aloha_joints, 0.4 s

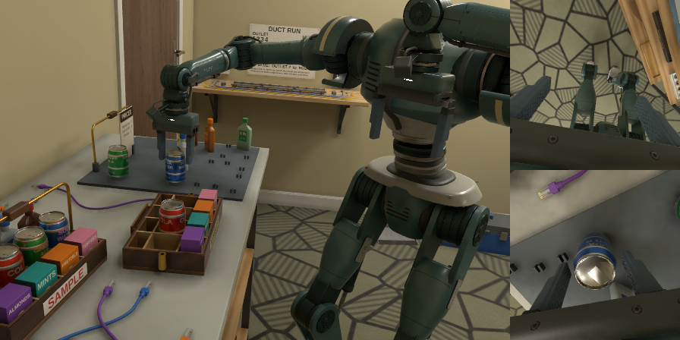R joints 58 78 -67 99 -98 82 -11, 412 -443 903, 0 0 -100, 52 -86 0, 67. L joints 107 46 -84 128 -70 96 -96, 321 145 1092, 0 0 -100, 0 -100 0, 110. Torso joints 416. Base. Camera 1029 528 1304, -64 -68 -35, -75 66 6
[1.864, 0.805, -1.473, 2.231, -1.218, 1.684, -1.684, 1.00, 1.009, 1.353, -1.169, 1.721, -1.708, 1.439, -0.192, 0.61, 0.416, 0.000, 0.000, 0.000]

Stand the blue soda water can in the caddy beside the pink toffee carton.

[1.864, 0.805, -1.473, 2.231, -1.218, 1.684, -1.684, 1.00, 1.009, 1.354, -1.169, 1.722, -1.707, 1.440, -0.192, 0.57, 0.416, 0.000, 0.000, 0.000]
